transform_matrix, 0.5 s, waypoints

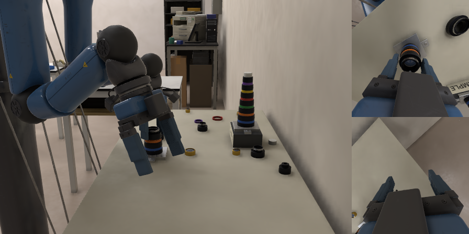R 395 -399 207, 36 -21 -91, -50 -87 0, 94. L 311 93 79, 0 0 -100, 64 77 0, 62. Base. Camera 468 -1015 480, -7 95 -30, 100 7 -1
right matrix: 0.786 -0.499 0.365 0.395 -0.452 -0.867 -0.211 -0.399 0.422 0.001 -0.907 0.207; gripper: 0.094
left matrix: -0.771 0.637 -0.004 0.311 0.637 0.771 0.000 0.093 0.003 -0.002 -1.000 0.079; gripper: 0.062
base: 0.000 0.000 0.000

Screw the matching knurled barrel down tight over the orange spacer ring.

left matrix: -0.768 0.641 -0.004 0.310 0.641 0.768 0.000 0.093 0.003 -0.002 -1.000 0.078; gripper: 0.046
